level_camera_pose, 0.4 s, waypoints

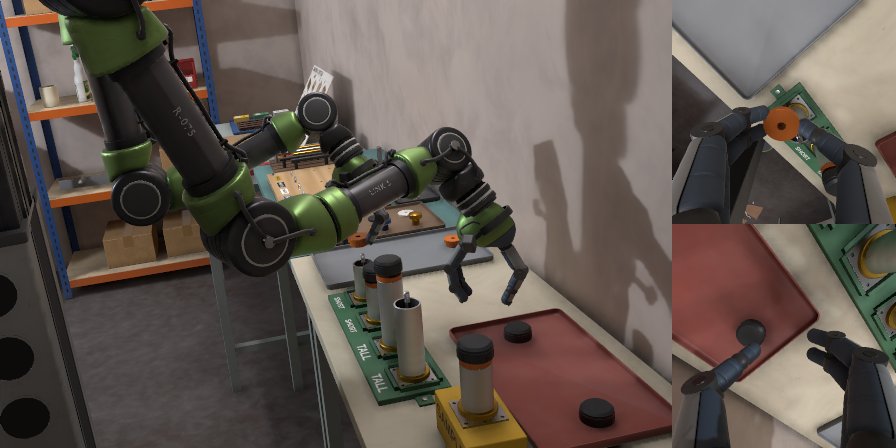R 187 521 1085, -4 100 1, -91 -4 42, 50, tips 0 -34 145, 12 33 146, -12 33 146. L -6 478 1295, -2 100 2, 83 3 -55, 30, tips 0 23 144, 12 -24 146, -12 -25 146. Base. Camera 1439, -3 33 94, 99 10 0
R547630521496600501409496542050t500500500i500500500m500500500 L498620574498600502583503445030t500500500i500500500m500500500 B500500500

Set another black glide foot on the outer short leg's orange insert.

R558636516497600501409497541051t500499500i500499500 L499617563498600501583503445016t500478491i500519494m500521493
